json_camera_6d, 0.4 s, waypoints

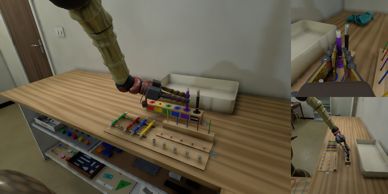R 176 10 728, 96 26 9, -4 44 -90, 11. Base. Camera 436, -7 -90 -44
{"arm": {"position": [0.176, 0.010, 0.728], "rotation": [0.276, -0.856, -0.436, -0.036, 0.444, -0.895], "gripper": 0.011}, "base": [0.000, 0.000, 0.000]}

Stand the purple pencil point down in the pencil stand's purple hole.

{"arm": {"position": [0.177, 0.026, 0.736], "rotation": [0.278, -0.856, -0.436, -0.034, 0.445, -0.895], "gripper": 0.000}, "base": [0.000, 0.000, 0.000]}
